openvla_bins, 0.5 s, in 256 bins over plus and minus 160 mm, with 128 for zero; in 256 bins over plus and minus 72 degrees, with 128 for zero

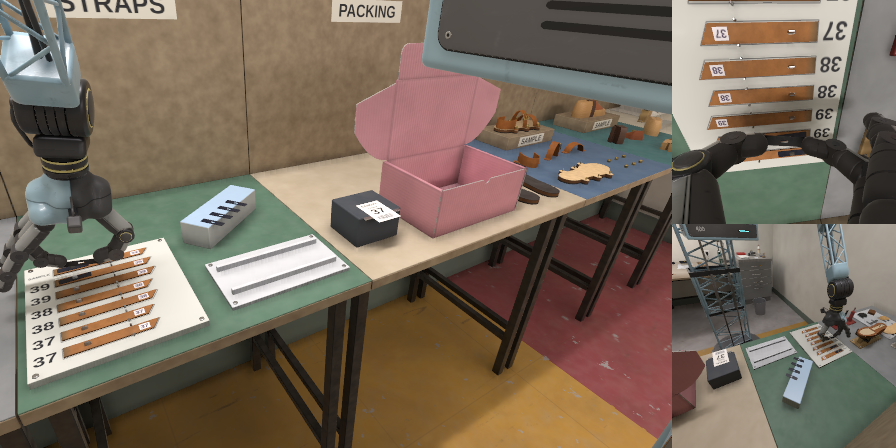R -442 66 722, -19 83 52, -87 10 -49, 38, tips 0 -31 158, 30 105 171, 0 30 159, -30 106 171. Base. Camera 496, 5 -87 -49

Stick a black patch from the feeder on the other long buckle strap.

119 154 130 125 127 112 40 128 128 128 128 128 128 128 128 128 128 128 128 128 128 128
